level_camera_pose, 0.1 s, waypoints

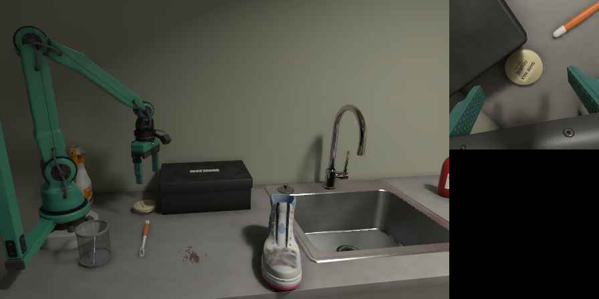R -257 399 1000, 0 100 0, -25 0 -97, 102. Camera 542, 0 30 95, 100 0 0
R436600500500600500475500403102

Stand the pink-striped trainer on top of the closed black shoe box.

R455595489500600500447500415107
